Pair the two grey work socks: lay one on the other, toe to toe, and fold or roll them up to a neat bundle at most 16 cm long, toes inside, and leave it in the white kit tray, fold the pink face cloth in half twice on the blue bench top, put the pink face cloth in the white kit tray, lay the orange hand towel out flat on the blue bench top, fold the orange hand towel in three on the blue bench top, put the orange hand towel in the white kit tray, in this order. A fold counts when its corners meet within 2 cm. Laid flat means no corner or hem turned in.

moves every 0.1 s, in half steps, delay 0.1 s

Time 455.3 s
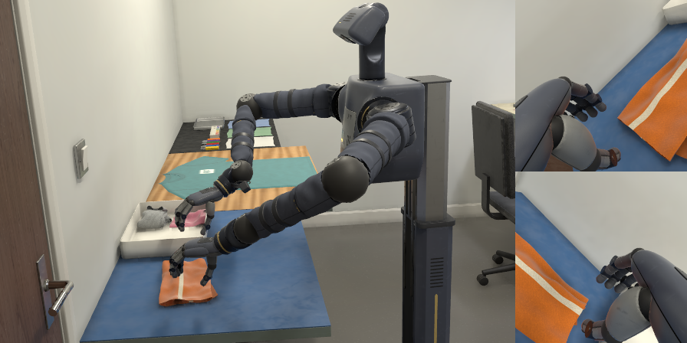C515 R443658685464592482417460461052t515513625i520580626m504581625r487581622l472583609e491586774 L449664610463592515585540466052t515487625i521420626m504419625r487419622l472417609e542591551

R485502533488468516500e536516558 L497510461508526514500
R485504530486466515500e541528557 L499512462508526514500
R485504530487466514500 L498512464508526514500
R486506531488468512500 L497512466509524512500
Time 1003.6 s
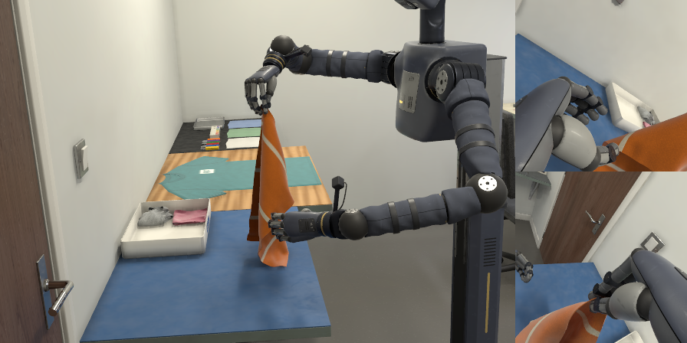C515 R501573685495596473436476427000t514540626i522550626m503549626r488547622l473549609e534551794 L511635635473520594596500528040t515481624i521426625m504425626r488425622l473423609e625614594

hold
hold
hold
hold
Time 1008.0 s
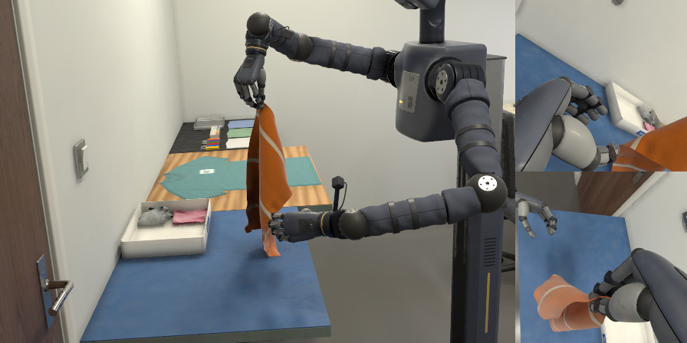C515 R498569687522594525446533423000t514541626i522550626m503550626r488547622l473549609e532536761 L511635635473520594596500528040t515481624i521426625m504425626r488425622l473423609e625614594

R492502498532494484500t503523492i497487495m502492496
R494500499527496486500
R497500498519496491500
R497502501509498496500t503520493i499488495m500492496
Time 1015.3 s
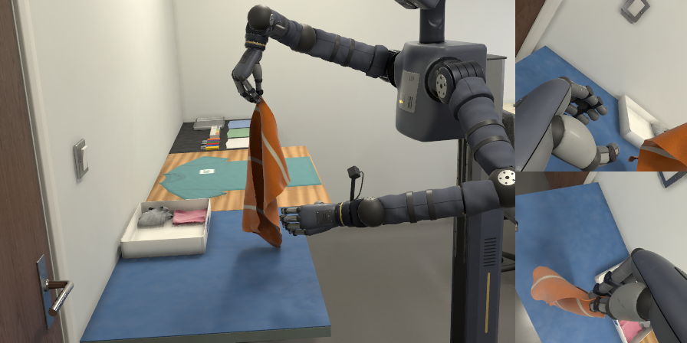C515 R497565688526595517417531453000t514541626i522551626m503550627r488547622l473549609e534529764 L517632637451521585587500550040t515481624i521426625m504425626r488425622l473423609e638609591

R501490505492534514500 L521492515500482500500
R502492504492534514500 L521492515500482500500
R502494504493534512500 L521494515500482500500
R502494504494534510500e509480505 L520494517500482500500
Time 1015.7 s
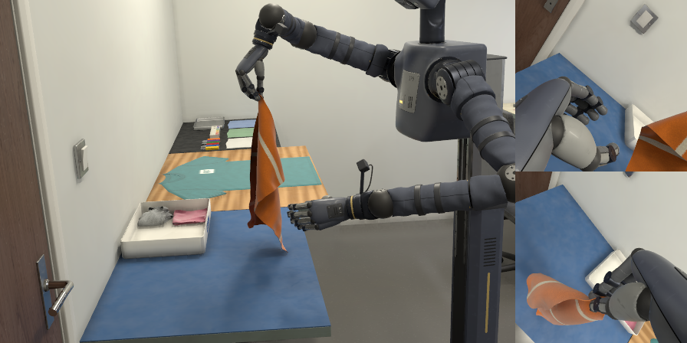C515 R497563689519598505405520475000t514540626i522551626m503550627r488547622l473549609e535526768 L522631640440522577579500562040t515481624i521426625m504425626r488425622l473423609e642606589

R501494503497534510500 L519494518500482500500
R501494503497536510500 L519494518500482500500e515512514
R503496502498536511500 L519494518502480501500e517518519
R503496502498536511500 L518494520502480501500e512520519
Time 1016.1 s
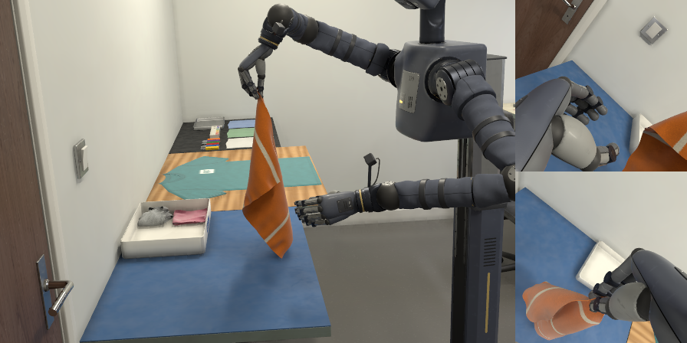C515 R497562689512599498401512501000t514540626i522551626m503550627r488547622l473549609e537522767 L526629644429521567569500573040t515481624i521426625m504425626r488425622l473423609e645608591

R501496503498536508500 L517494522500482500500e510524522
R501496503498536508500 L515494522500482500500e508528526
R501498503499536506500 L514494524500482500500e507532532
R503498502499536506500 L514494524499484502500e507536536
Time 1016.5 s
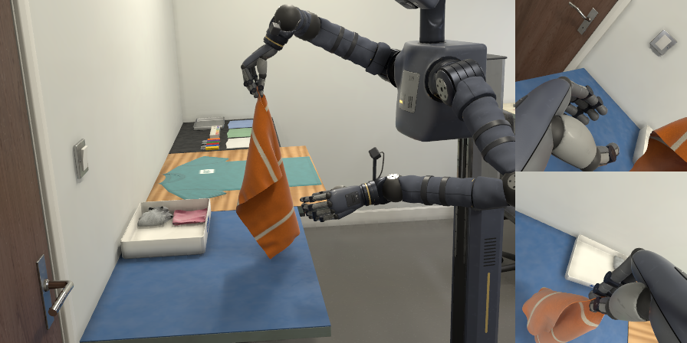C515 R497561689505600494404506528000t514540626i522551626m503550627r488547622l473549609e539520763 L529628648420521557558500582040t515481624i521426625m504425626r488425622l473423609e647614597

R503496502501536505500 L511496525499484502500
R502498501501536505500 L510496527500482500500
R502500501500536504500 L507494527500484500500
R501500503501538503500 L507496527500484500500
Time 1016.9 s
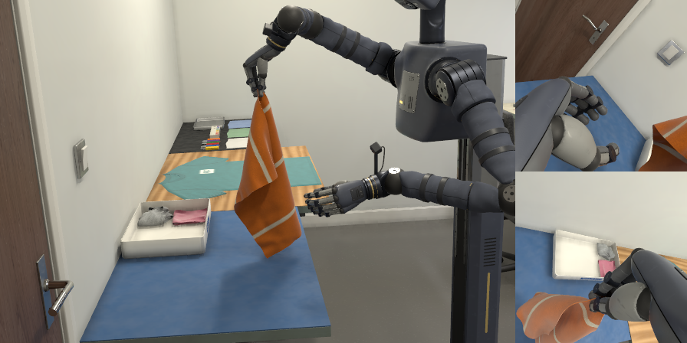C515 R497561689499600493416502554000t514540626i522551626m503550627r488547622l473549609e540519757 L531627653414521546547500588040t515481624i521426625m504425626r488425622l473423609e648622606

R501500503501538503500e514482464 L507496527500484500500
R502500501501536503500 L505496526500484500500
R502498501501536503500t502515495 L505496526500484500500
R502500501501534503500t502514496 L505496526500484500500
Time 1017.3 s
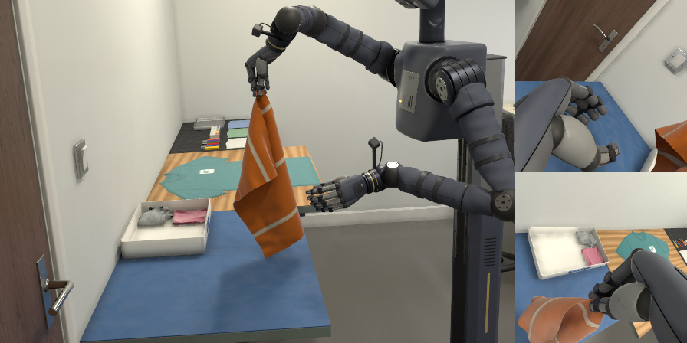C515 R497561690495600495432501573000t514540626i522551626m503550627r488547622l473549609e542516751 L532626658409521536537500593040t515481624i521426625m504425626r488425622l473423609e648628615

R499500502501528503500 L506496522500488500500
R499502502499522502500 L503496518500490500500
R500500500500512500500
hold
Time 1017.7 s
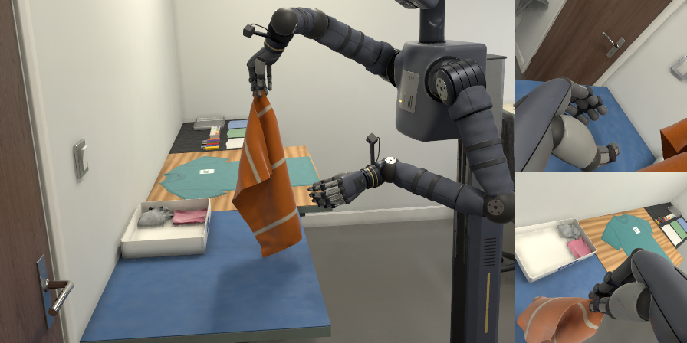C515 R497561690493600496448500585000t514540626i522551626m504550627r488547622l473549609e542518745 L533625662406522527528500596040t515481624i521426625m504425626r488425622l473423609e647633627

hold
hold
hold
hold
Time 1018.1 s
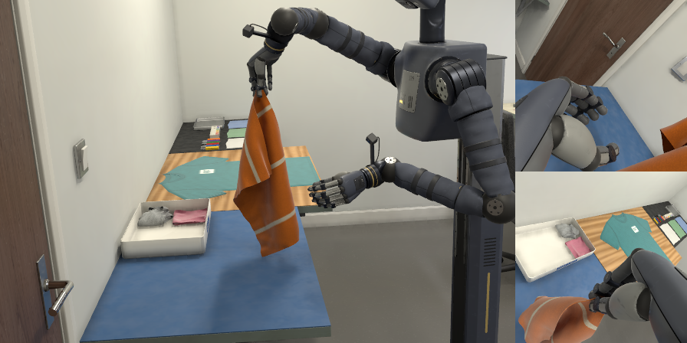C515 R497561690493600496448500585000t514540626i522551626m504550627r488547622l473549609e543518745 L533625662406521528528500596040t515481624i521426625m504425626r488425622l473423609e647633627

hold
L502500501
hold
hold
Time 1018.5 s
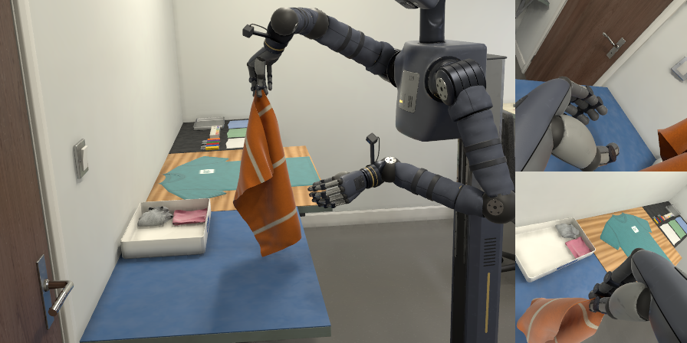C515 R497561690493600496448500585000t514540626i522551626m504550627r488547622l473549609e542518745 L533625662406521528528500596040t515481624i521426625m504425626r488425622l473423609e647633627

hold
hold
hold
hold
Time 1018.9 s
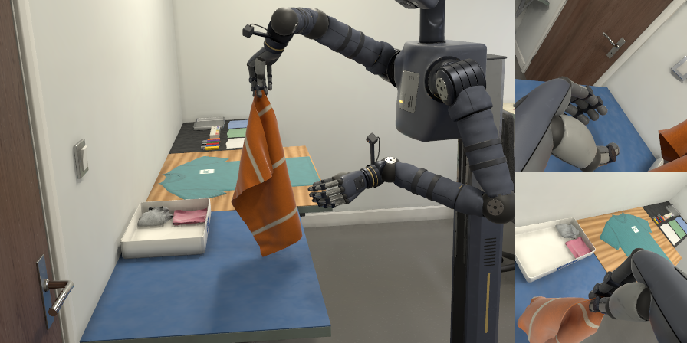C515 R497561690493600496448500585000t514540626i522551626m504550627r488547622l473549609e542518745 L533625662406521528528500596040t515481624i521426625m504425626r488425622l473423609e647633627

hold
hold
hold
hold
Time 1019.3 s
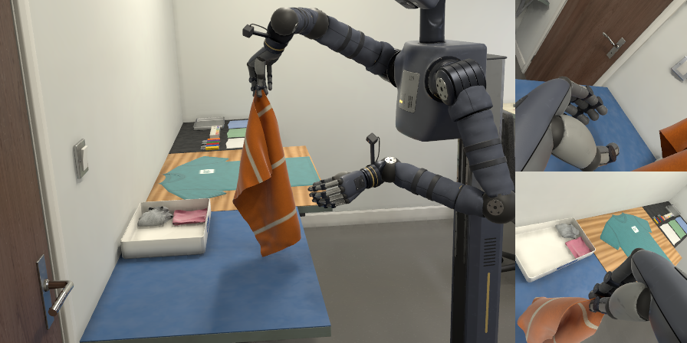C515 R497561690493600496448500585000t514540626i522551626m504550627r488547622l473549609e542518745 L533625662406521528528500596040t515481624i521426625m504425626r488425622l473423609e647633627

hold
hold
hold
hold
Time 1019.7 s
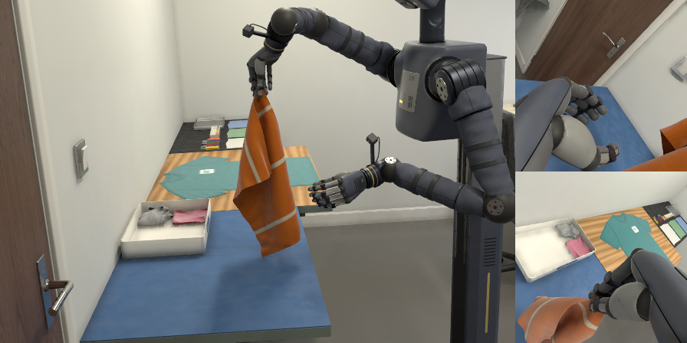C515 R497561690493600496448500585000t514540626i522551626m504550627r488547622l473549609e542518745 L533625662406521528528500596040t515481624i521426625m504425626r488425622l473423609e647633627

hold
hold
hold
hold
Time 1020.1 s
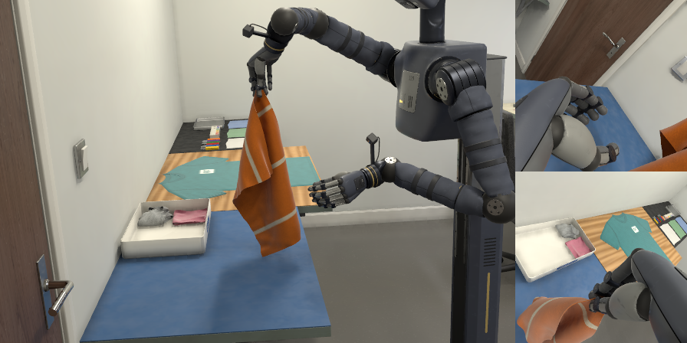C515 R497561690493600496448500585000t514540626i522551626m504550627r488547622l473549609e542518745 L533625662406521528528500596040t515481624i521426625m504425626r488425622l473423609e647633627

hold
hold
hold
hold
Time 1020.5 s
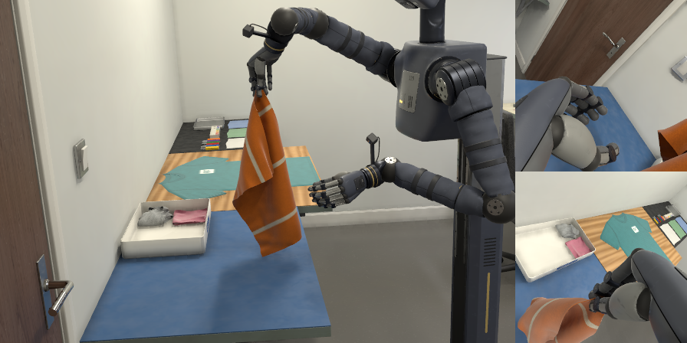C515 R497561690493600496448500585000t514540626i522551626m504550627r488547622l473549609e542518745 L533625662406521528528500596040t515481624i521426625m504425626r488425622l473423609e647633627

hold
hold
hold
hold
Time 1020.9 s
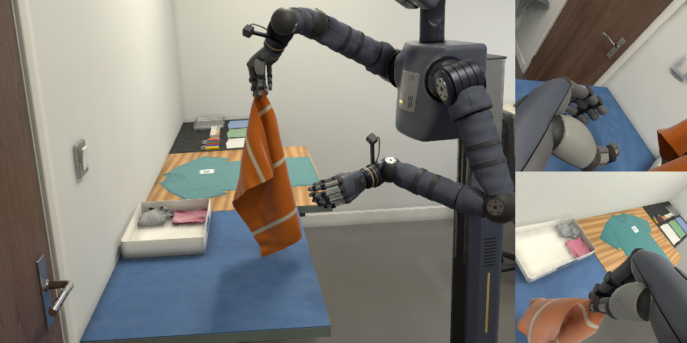C515 R497561690493600496448500585000t514540626i522551626m504550627r488547622l473549609e542518745 L533625662406521528528500596040t515481624i521426625m504425626r488425622l473423609e647633627

hold
hold
hold
hold
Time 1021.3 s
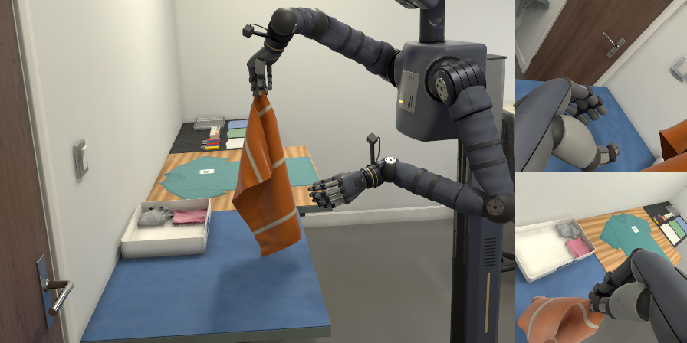C515 R497561690493600496448500585000t514540626i522551626m504550627r488547622l473549609e542518745 L533625662406521528528500596040t515481624i521426625m504425626r488425622l473423609e647633627

hold
hold
hold
hold
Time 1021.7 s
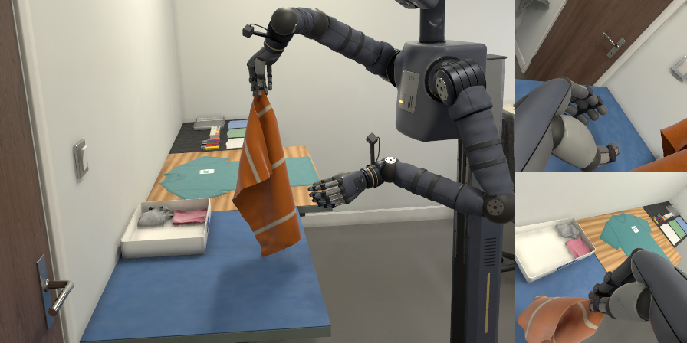C515 R497561690493600496448500585000t514540626i522551626m504550627r488547622l473549609e542518745 L533625662406521528528500596040t515481624i521426625m504425626r488425622l473423609e647633627

hold
hold
hold
hold
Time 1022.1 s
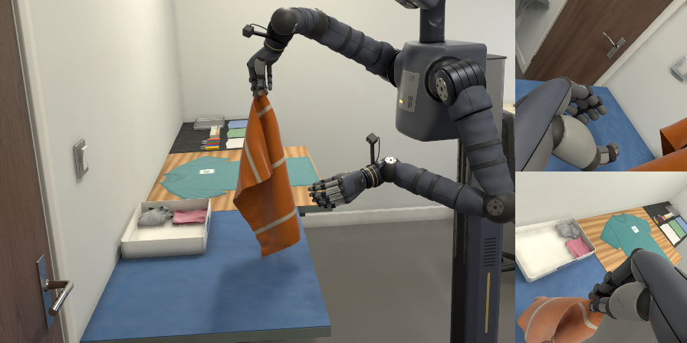C515 R497561690493600496448500585000t514540626i522551626m504550627r488547622l473549609e542518745 L533625662406521528528500596040t515481624i521426625m504425626r488425622l473423609e647633627

hold
hold
hold
hold
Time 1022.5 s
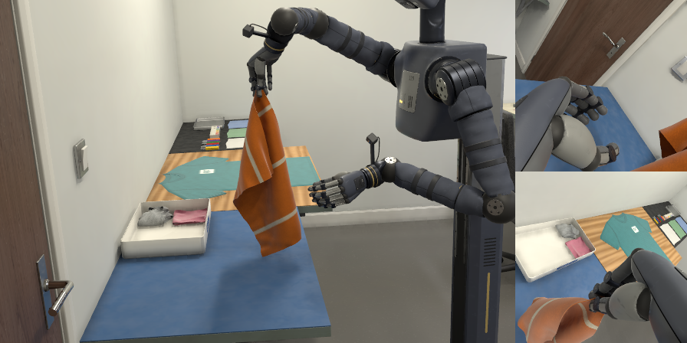C515 R497561690493600496448500585000t514540626i522551626m504550627r488547622l473549609e542518745 L533625662406521528528500596040t515481624i521426625m504425626r488425622l473423609e647633627

hold
hold
hold
hold
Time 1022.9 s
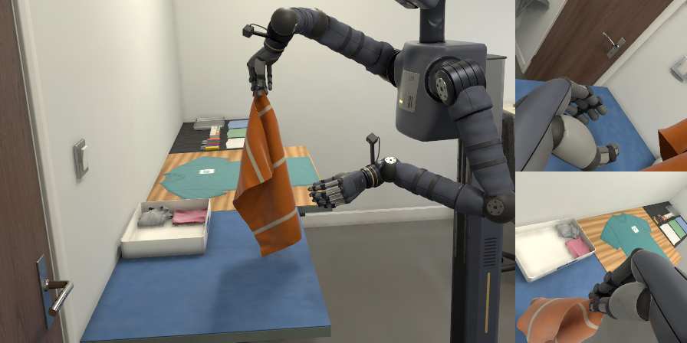C515 R497561690493600496448500585000t514540626i522551626m504550627r488547622l473549609e542518745 L533625662406521528528500596040t515481624i521426625m504425626r488425622l473423609e647633627

hold
hold
hold
hold
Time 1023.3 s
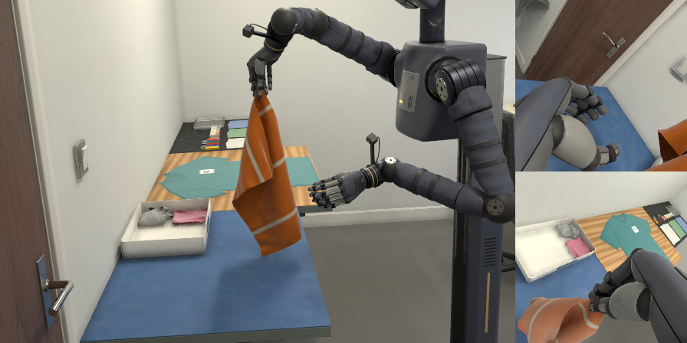C515 R497561690493600496448500585000t514540626i522551626m504550627r488547622l473549609e542518745 L533625662406521528528500596040t515481624i521426625m504425626r488425622l473423609e647633627

hold
hold
hold
hold
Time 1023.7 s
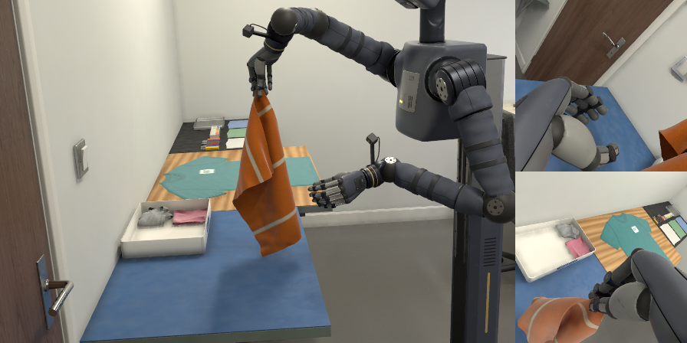C515 R497561690493600496448500585000t514540626i522551626m504550627r488547622l473549609e542518745 L533625662406521528528500596040t515481624i521426625m504425626r488425622l473423609e647633627

hold
hold
hold
hold
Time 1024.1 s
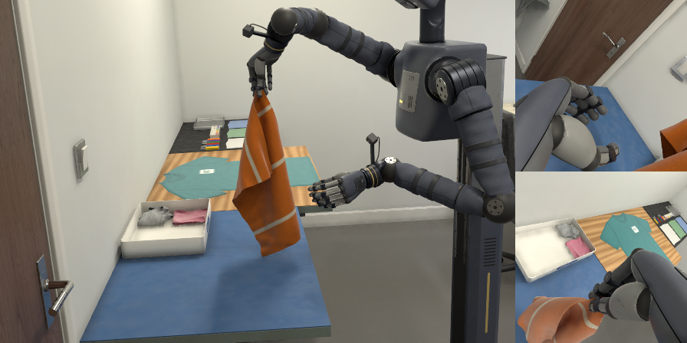C515 R497561690493600496448500585000t514540626i522551626m504550627r488547622l473549609e542518745 L533625662406521528528500596040t515481624i521426625m504425626r488425622l473423609e647633627

hold
hold
hold
hold
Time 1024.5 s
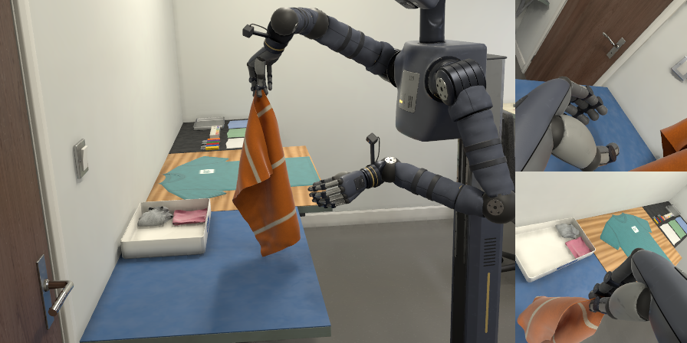C515 R497561690493600496448500585000t514540626i522551626m504550627r488547622l473549609e542518745 L533625662406521528528500596040t515481624i521426625m504425626r488425622l473423609e647633627

hold
hold
hold
hold
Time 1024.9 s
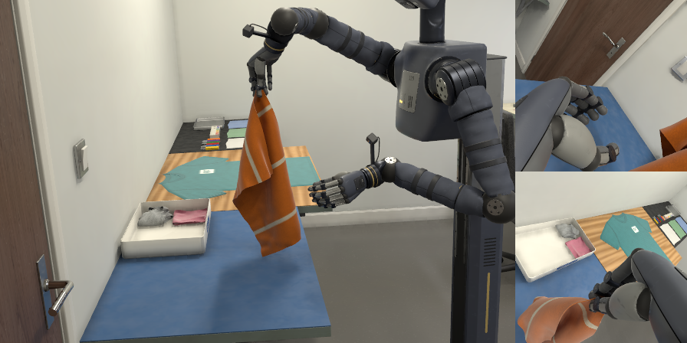C515 R497561690493600496448500585000t514540626i522551626m504550627r488547622l473549609e542518745 L533625662406521528528500596040t515481624i521426625m504425626r488425622l473423609e647633627

hold
hold
hold
hold
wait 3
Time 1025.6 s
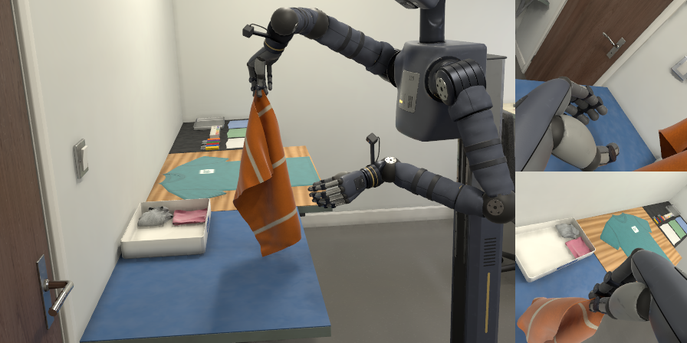C515 R497561690493600496448500585000t514540626i522551626m504550627r488547622l473549609e542518745 L533625662406521528528500596040t515481624i521426625m504425626r488425622l473423609e647633627

hold
hold
hold
hold
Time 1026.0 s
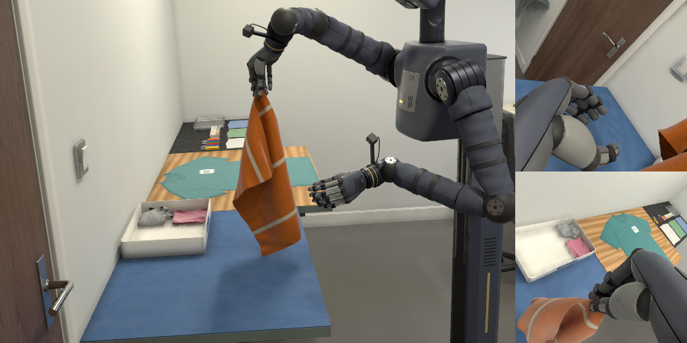C515 R497561690493600496448500585000t514540626i522551626m504550627r488547622l473549609e542518745 L533625662406521528528500596040t515481624i521426625m504425626r488425622l473423609e647633627

hold
hold
hold
hold
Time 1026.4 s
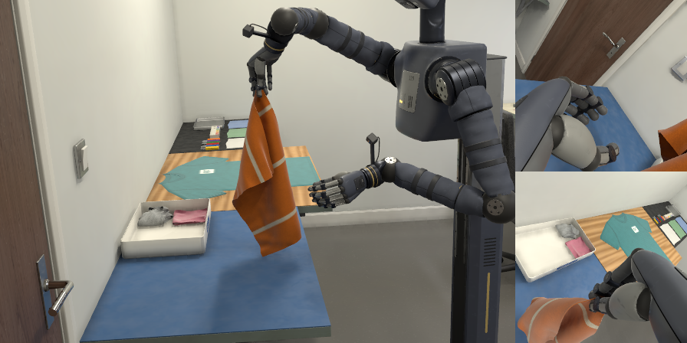C515 R497561690493600496448500585000t514540626i522551626m504550627r488547622l473549609e542518745 L533625662406521528528500596040t515481624i521426625m504425626r488425622l473423609e647633627

hold
R501500503492500498500 L499498497500502500500
R501502503485500494500 L500498493500504500500
R497504505479500488500e494498526 L497496489500506500500
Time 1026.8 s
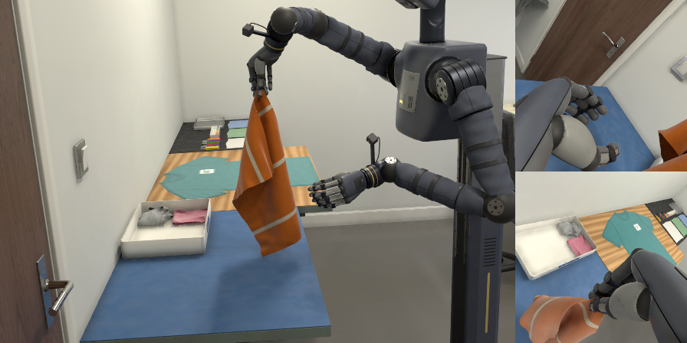C515 R497561690495599490448506585000t514540626i522551626m504550627r488547622l473549609e542518748 L533625661407521529530500595040t515481624i521426625m504425626r488425622l473423609e647632625

R497504505477500484500e497494533 L498496487502508501500
R497502505472500484500t501515495 L497494485502510501500
R498504503471500483500t501514496 L497494485500510500500
R497506505471500483500 L497494485500510500500
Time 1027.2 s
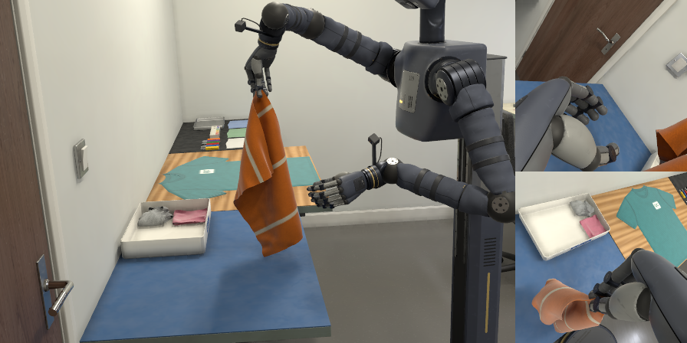C515 R497562690507595471450529582000t514540626i522551626m504550627r488547622l473549609e539519756 L532624658409521536536500593040t515481624i521426625m504425626r488425622l473423609e647629618

R497506505471500483500 L497494485500508500500
R497506505471500483500 L499494486500508500500
R500504504474500485500e491516539 L499494486499508502500
R500504504479500488500 L500494488499508502500
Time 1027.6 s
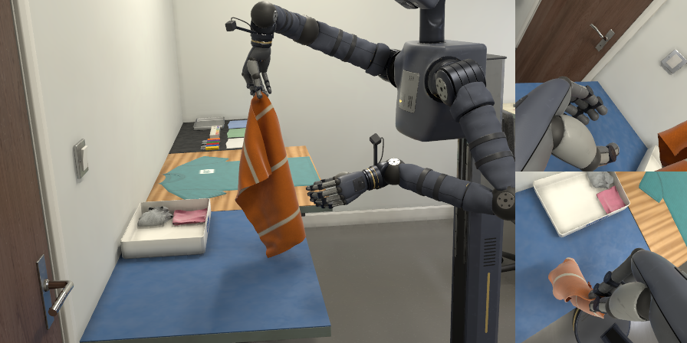C515 R497563690519585451455551573000t514540626i522551626m503550627r488547622l473549609e536524765 L532623655411520541542500591040t515481624i521426625m504425626r488425622l473423609e648625611

R499502502484500491500 L501496491500506500500
R499502502490500494500
R499500502
L500500500
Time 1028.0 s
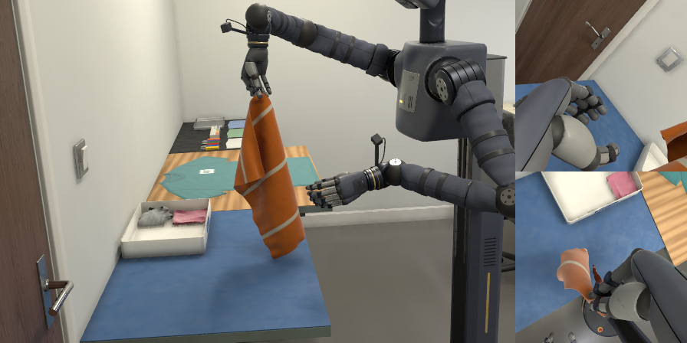C515 R497563691523580445458559569000t514540626i522551626m503550627r488547622l473549609e536526768 L532622654413520544545500589040t515481624i521426625m504425626r488425622l473423609e648623608

hold
hold
hold
hold
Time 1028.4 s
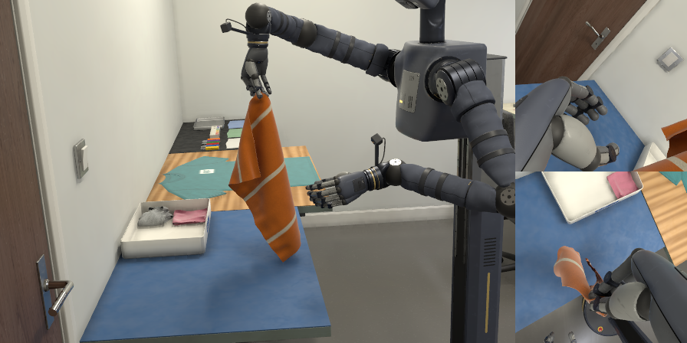C515 R497563690522580445458559569000t514540626i522551626m503550627r488547622l473549609e536526768 L532622654412520544545500589040t515481624i521426625m504425626r488425622l473423609e648623608

hold
hold
hold
hold
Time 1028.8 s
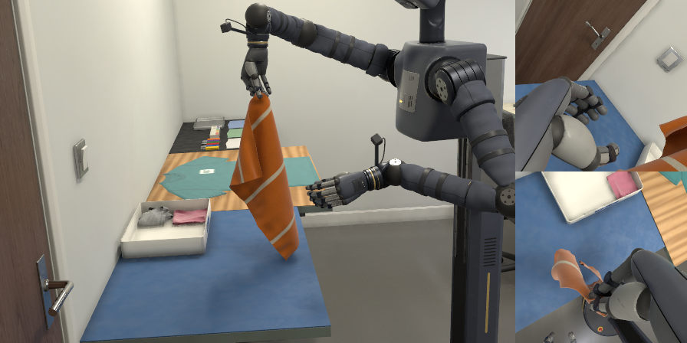C515 R497563691522580445458559569000t514540626i522551626m503550627r488547622l473549609e536526768 L532622654412520544545500589040t515481624i521426625m504425626r488425622l473423609e648623608

hold
hold
hold
hold
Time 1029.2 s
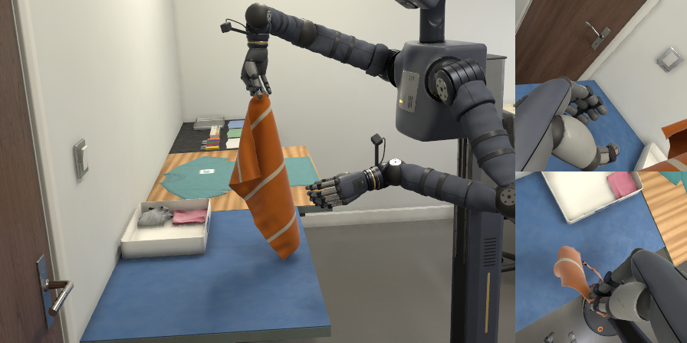C515 R497563690522580445458559569000t514540626i522551626m503550627r488547622l473549609e536526768 L532622654412520544545500589040t515481624i521426625m504425626r488425622l473423609e648623608

hold
hold
hold
hold
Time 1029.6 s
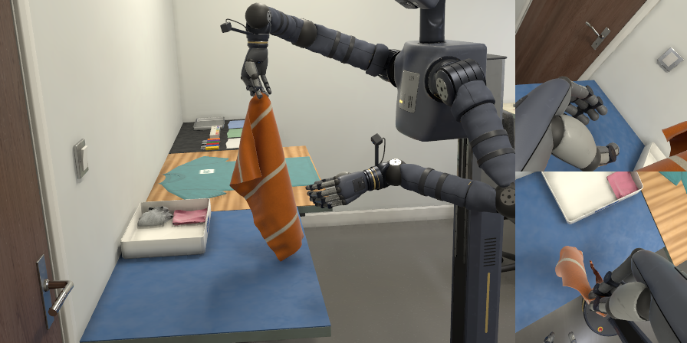C515 R497563690522580445458559569000t514540626i522551626m503550627r488547622l473549609e536526768 L532622654412520544545500589040t515481624i521426625m504425626r488425622l473423609e648623608

hold
hold
hold
hold
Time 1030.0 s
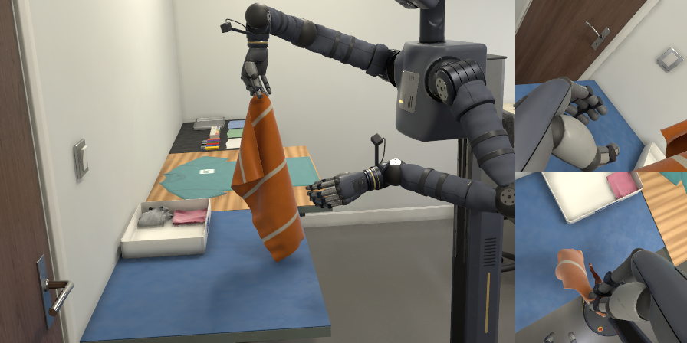C515 R497563690522580445458559569000t514540626i522551626m503550627r488547622l473549609e536526768 L532622654412520544545500589040t515481624i521426625m504425626r488425622l473423609e648623608

hold
hold
hold
hold
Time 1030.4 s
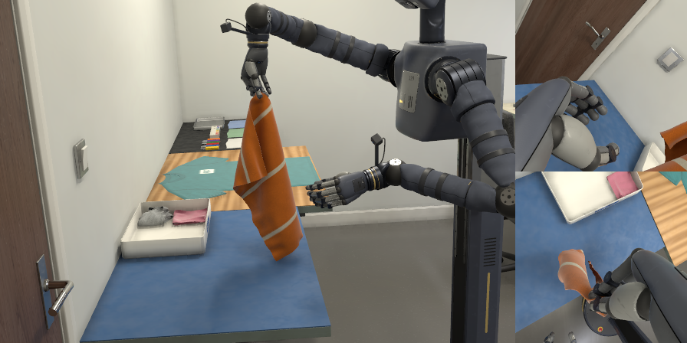C515 R497563690522580445458559569000t514540626i522551626m503550627r488547622l473549609e536526768 L532622654412520544545500589040t515481624i521426625m504425626r488425622l473423609e648623608

hold
hold
hold
hold
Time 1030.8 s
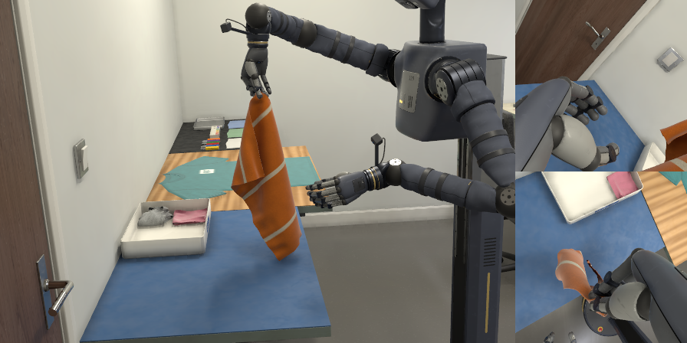C515 R497563690522580445458559569000t514540626i522551626m503550627r488547622l473549609e536526768 L532622654412520544545500589040t515481624i521426625m504425626r488425622l473423609e648623608

hold
hold
hold
hold
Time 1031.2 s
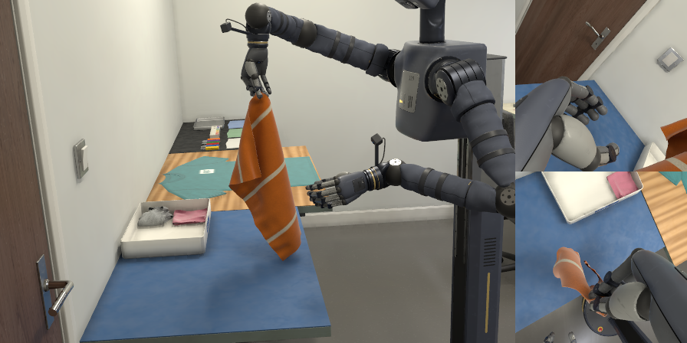C515 R497563690522580445458559569000t514540626i522551626m503550627r488547622l473549609e536526768 L532622654412520544545500589040t515481624i521426625m504425626r488425622l473423609e648623608

hold
hold
hold
hold
hold
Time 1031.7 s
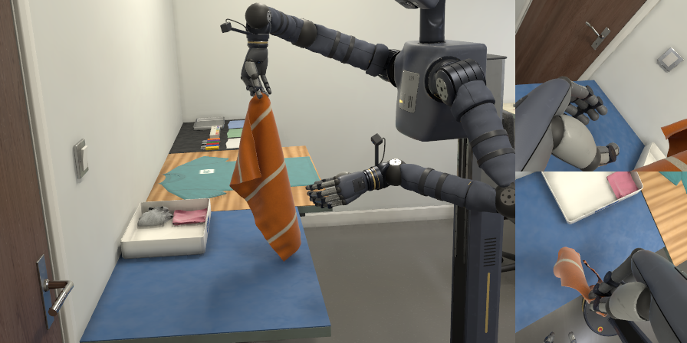C515 R497563690522580445458559569000t514540626i522551626m503550627r488547622l473549609e536526768 L532622654412520544545500589040t515481624i521426625m504425626r488425622l473423609e648623608

hold
hold
hold
hold
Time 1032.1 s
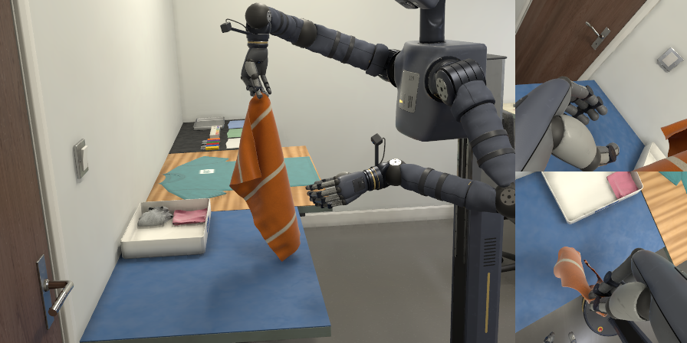C515 R497563690522580445458559569000t514540626i522551626m503550627r488547622l473549609e536526768 L532622654412520544545500589040t515481624i521426625m504425626r488425622l473423609e648623608

hold
hold
hold
hold
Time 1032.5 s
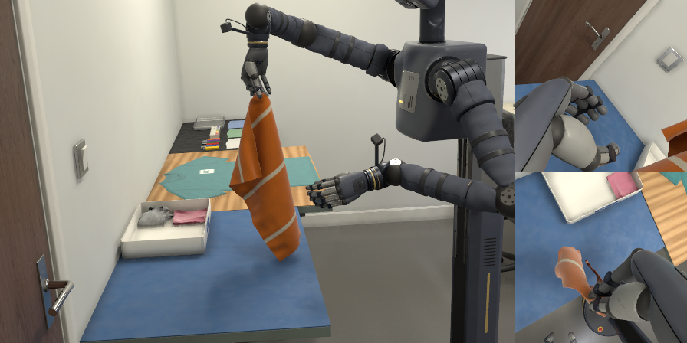C515 R497563690522580445458559569000t514540626i522551626m503550627r488547622l473549609e536526768 L532622654412520544545500589040t515481624i521426625m504425626r488425622l473423609e648623608

hold
hold
hold
hold
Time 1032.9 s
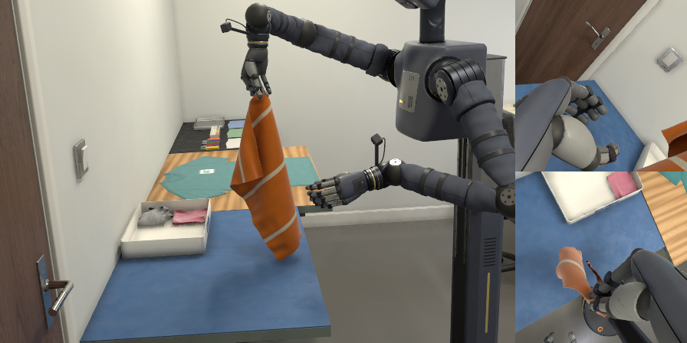C515 R497563690522580445458559569000t514540626i522551626m503550627r488547622l473549609e536526768 L532622654412520544545500589040t515481624i521426625m504425626r488425622l473423609e648623608

hold
hold
hold
hold
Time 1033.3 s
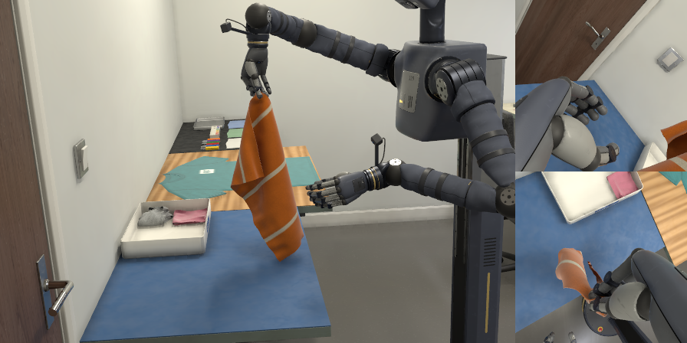C515 R497563690522580445458559569000t514540626i522551626m503550627r488547622l473549609e536526768 L532622654412520544545500589040t515481624i521426625m504425626r488425622l473423609e648623608

hold
hold
hold
hold
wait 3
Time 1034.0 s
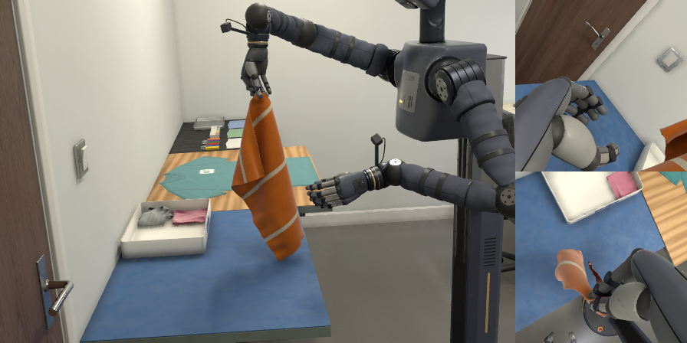C515 R497563690522580445458559569000t514540626i522551626m503550627r488547622l473549609e536526768 L532622654412520544545500589040t515481624i521426625m504425626r488425622l473423609e648623608

hold
hold
hold
hold
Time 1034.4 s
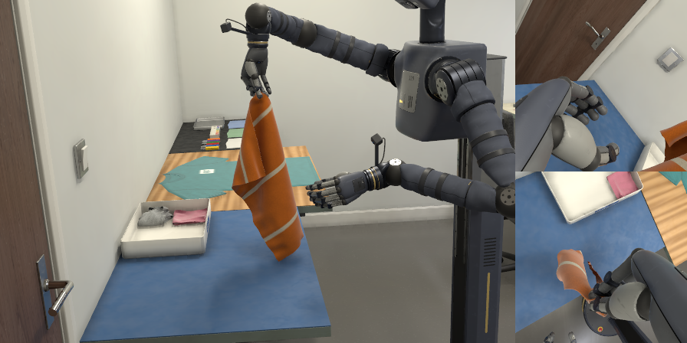C515 R497563690522580445458559569000t514540626i522551626m503550627r488547622l473549609e536526768 L532622654412520544545500589040t515481624i521426625m504425626r488425622l473423609e648623608

R502502501495504497500
R502504501489508496500
R500504504480512495500
R499504506474514494500
